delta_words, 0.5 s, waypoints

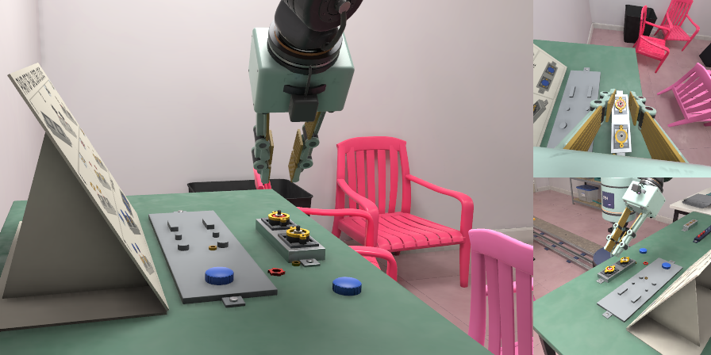R 25 175 925, -8 74 66, 99 -3 16, 34. Camera 293, 0 21 98, 100 -2 0

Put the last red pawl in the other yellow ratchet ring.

R left 1 near 43 tipnear 7 ccw 32 tipright 5 close 1
